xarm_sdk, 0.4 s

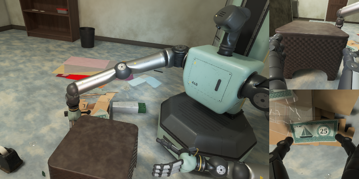R 647 -464 47, 0 0 -100, 34 94 0, 94, tips 0 -57 145, 23 102 130, 0 55 147, -23 103 129. L 475 83 267, 69 -72 -1, -72 -69 0, 126, tips 0 76 145, 23 -74 147, 0 -74 147, -23 -74 147. Camera 857 370 841, -53 -68 -51, -81 57 8
right.set_servo_cartesian([647.0, -464.3, 46.6, 179.8, -0.1, 160.4])
right.set_gripper_position(634)
right.move_thumb(0.0, -57.2, 145.2)
right.move_index(23.0, 102.1, 129.6)
right.move_middle(0.0, 54.5, 146.6)
right.move_ring(-23.0, 102.6, 129.2)
left.set_servo_cartesian([475.2, 83.2, 267.0, 158.0, -89.4, -24.1])
left.set_gripper_position(850)
left.move_thumb(0.0, 75.7, 144.9)
left.move_index(23.0, -74.1, 146.5)
left.move_middle(0.0, -74.1, 146.5)
left.move_ring(-23.0, -74.1, 146.5)

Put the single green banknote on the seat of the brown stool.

right.set_servo_cartesian([646.9, -464.4, 31.5, 179.8, 0.0, 160.4])
right.set_gripper_position(606)
right.move_thumb(0.0, -55.1, 145.0)
right.move_index(23.0, 103.0, 128.8)
right.move_middle(0.0, 52.5, 146.5)
right.move_ring(-23.0, 102.4, 128.8)
left.set_servo_cartesian([475.2, 83.1, 266.8, 157.3, -89.4, -23.4])
